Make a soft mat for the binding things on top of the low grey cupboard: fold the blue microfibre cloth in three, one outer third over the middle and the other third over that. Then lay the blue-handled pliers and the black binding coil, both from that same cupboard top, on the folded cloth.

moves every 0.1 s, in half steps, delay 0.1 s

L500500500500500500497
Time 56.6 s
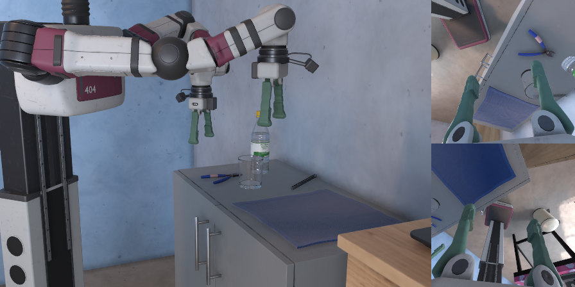C513 R531549518500600500462500408100e477513498 L487579612500600500538500593100e471492659

R500498496 L503500497500494500500e490532513
R503496488500502500500 L508500492497484501492e486572524
R506494474499506497500 L515502485495474502500e484594524
R508492460499510497500 L521502481494466504487e492602514
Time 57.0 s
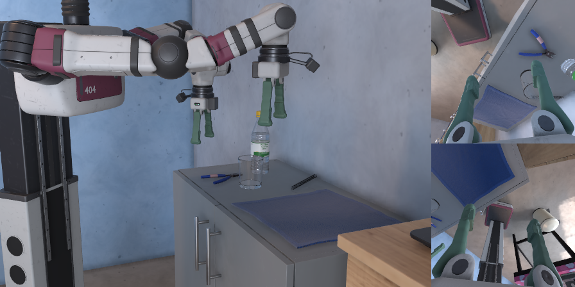C513 R531548516501600500461500408100e477512497 L489579610499600499530502595099e469499662

R508488443499512497500 L525502476493460506500
R511484431497514497500 L526502474491456505492
R510484424497516497500 L527502472492454503500
R507480421497516497500 L526502474494456504493
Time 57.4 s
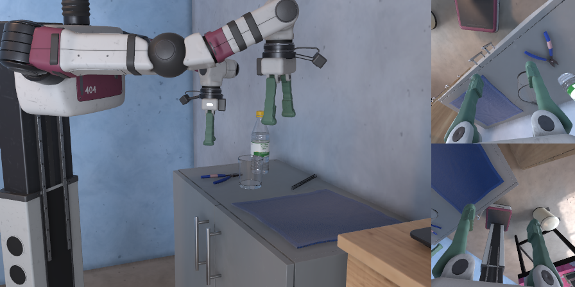C513 R534545503503600498452500412100e477511491 L494579605497600492499508600081e468519663

R502480421495516496500 L526502474492456503500
R501480425496516494500 L526502474492456503493
R500482433498514495500 L526502474492456503500
R498484443497512497500 L526502474492456503493
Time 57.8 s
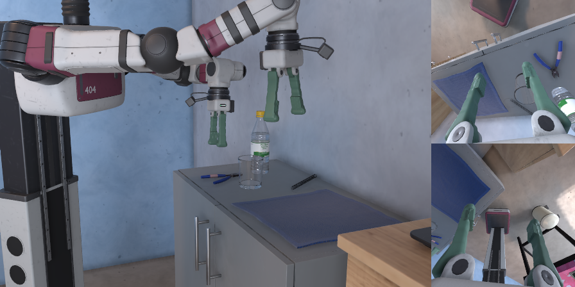C513 R534541486506600496442500419100e475508482 L500580600497599485465513593070e471531659

R496488457496510498500 L527502477491456505500
R498492473498506499500 L527502477491456505493
R499496487 L528502475492456503500
R500498496500502500500 L528502475492454503496
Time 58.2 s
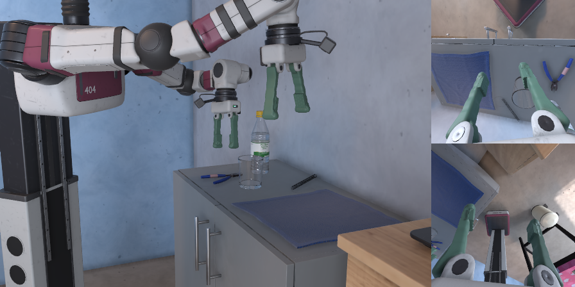C513 R534539478507600494437500423100e474506477 L506580594500598479436516575058e474538655

L528502475491454505500
L528502475493456506500
L527502477493456506500
L527500477493456506496
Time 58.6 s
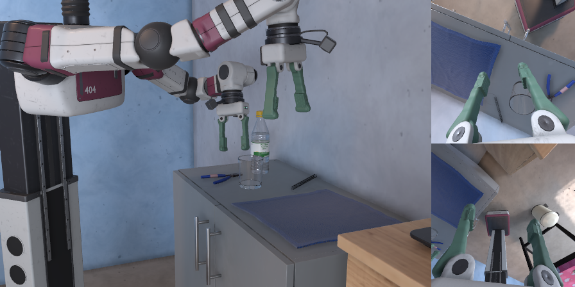C513 R534538478507600494436500423100e474506476 L512581588504596474414516548056e477545649

L526500474493456506500
L526502474493456506500
L528502475493456506500
L527502477493456506496
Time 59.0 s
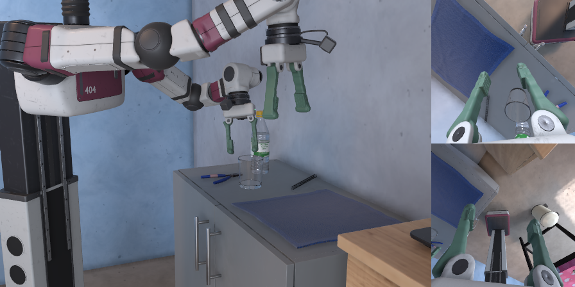C513 R534538478507600494436500423100e474506476 L518581583508595471402513515052e480549644

L527502477491456505500
L527502477491456505500
L528500475493454506500
L527500477493456506496
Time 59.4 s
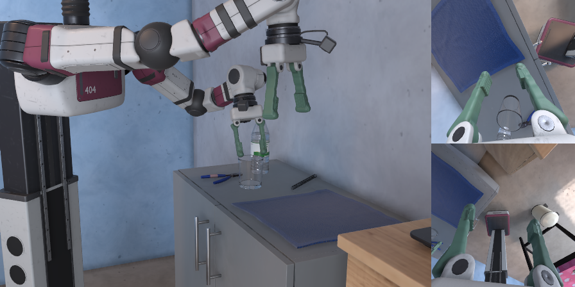C513 R534539478507600494436500423100e474506476 L525582578514594470402508481048e483553638

L527502477493458506500
L527502477493458506500
L521500481494464504500
L514500486497472503500
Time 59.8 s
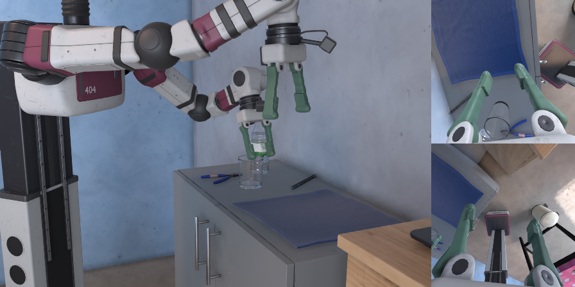C513 R534539478507600494436500423100e474506476 L531582572519594470413502450044e486556631

L509500493497484501500
L503500497
hold
L498500499500500500500
hold
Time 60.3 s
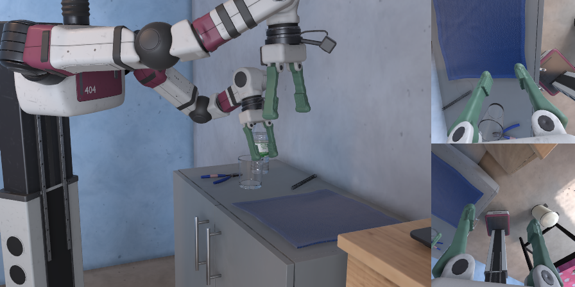C513 R534539478507600494436500423100e474506476 L532582571521593471419500442044e487557628

hold
R500504500 L500504500
R500516500e500520500 L500516500e500516500
R500532500e500536500 L500532500e502532501
R500546500e500548500 L500544500e500542500
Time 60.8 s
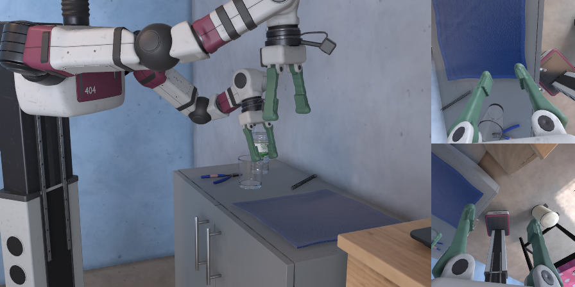C513 R534540478507600494436500423100e474508476 L532584571521593471419500442044e487559628

R500552500e500554500 L502552501e496546500
R500550500e500550500 L500550500e496546500
R500542500e500544500 L500544500e498542499
R498536499e500538500 L499536502e502538501
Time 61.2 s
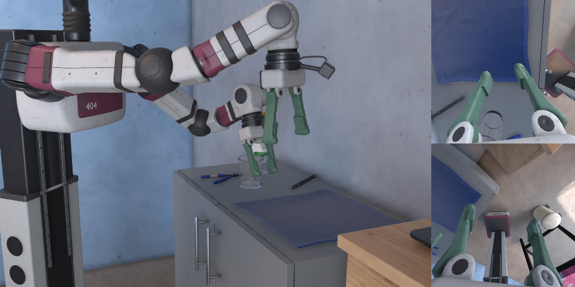C513 R534551478507600494436500423100e474519476 L532595571521593471419500442044e486569628

R498538499e500540500 L497538501e502540501
R500540500e500540500 L500540500e502542501
R500532500e499534502 L500534500e504538500
R500516500 L500516500e506522500
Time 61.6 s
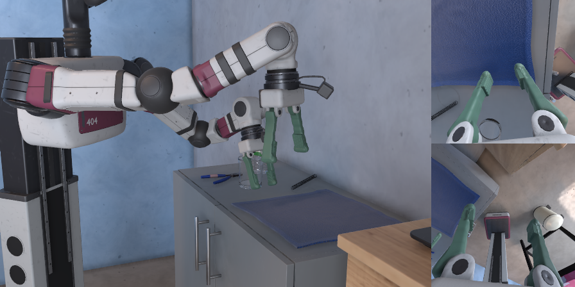C513 R534560478507600494436500423100e474528476 L532604571521593471419500442044e486578628

hold
hold
hold
hold
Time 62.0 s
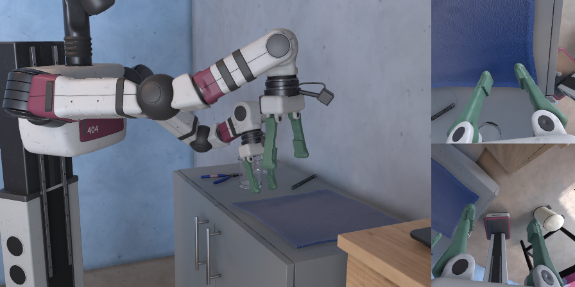C513 R534562478507600494436500423100e474530476 L532605571521593471419500442044e487581628

L500504500
L500516500
L500526500
L500530500
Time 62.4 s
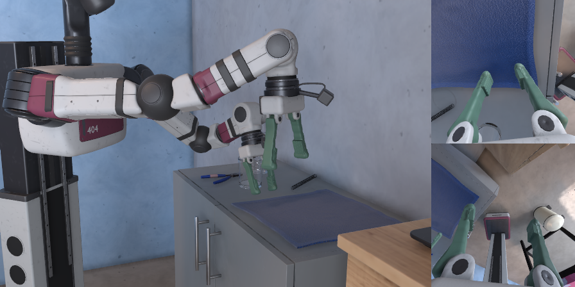C513 R534562478507600494436500423100e474530476 L532607571521593471419500442044e486582628

L500530500
L500526500
L499522502
L498512499
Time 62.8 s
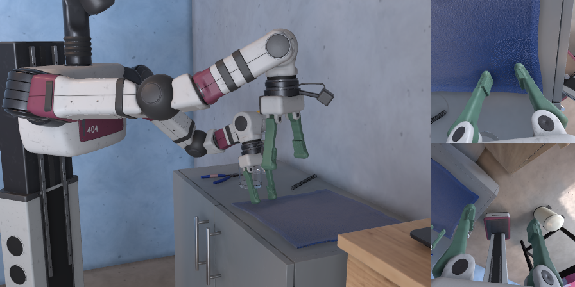C513 R534562478507600494436500423100e474530476 L532613571521593471419500442044e483585627

L498504499
hold
hold
L489502506
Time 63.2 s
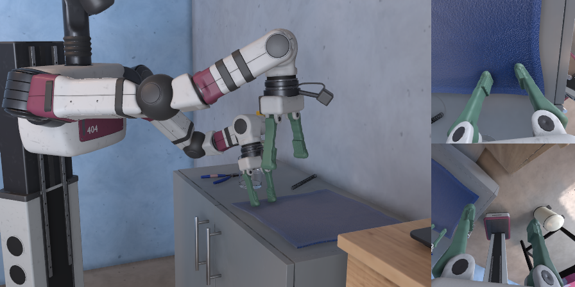C513 R533562478507600494436500423100e474530476 L532615571521593471419500442044e482586627

L478504512
L472504516
L470504520
L473504519
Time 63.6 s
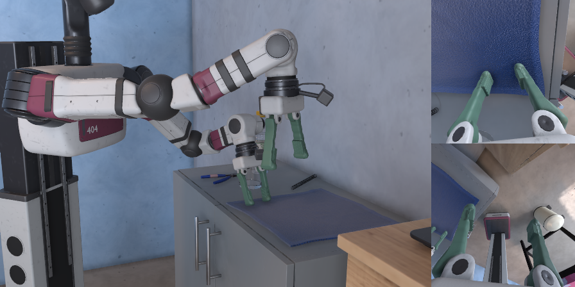C513 R533562477507600494436500423100e474530476 L528615573522593471419501442044e480585630

L476504516
L485504509
L494504504
hold
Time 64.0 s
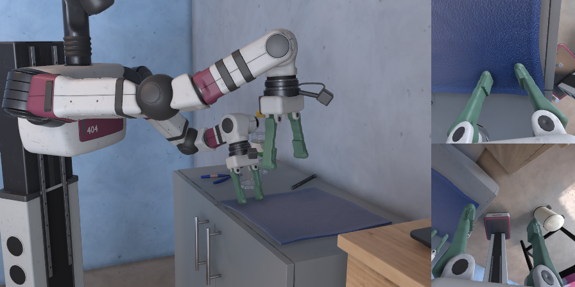C513 R533562478507600494436500423100e474530476 L524615576522593471419500442044e477584635

hold
L499490502503506503500
L497476503508514506500
L495462502510522506500
L488452502510526506500
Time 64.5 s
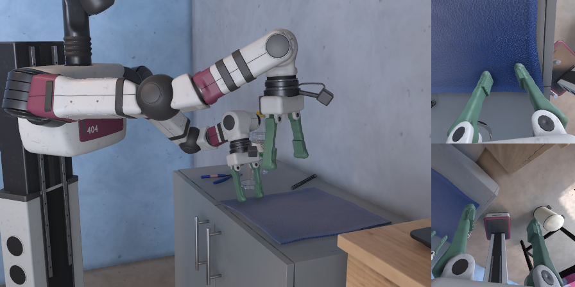C513 R534562478507600494436500423100e474530476 L523612576518594472416500446044e479583635

L471450503502524501500
L450456505494520498500
L433480511496518498500
L428504511504516502500
